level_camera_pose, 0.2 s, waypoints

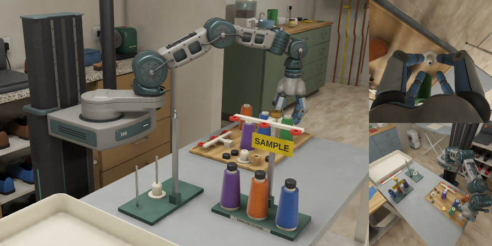R 396 516 1559, 0 100 0, 66 0 -75, 46, tips 0 -33 158, 33 0 157, 0 33 158, -32 0 157. Base. Camera 1398, 0 33 94, 100 -1 0
R599629640500600500566500425046t500500500i500500500m500500500r500500500 B500500500

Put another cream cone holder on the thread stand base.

R599635640500600500566500425046t500500499i499500500
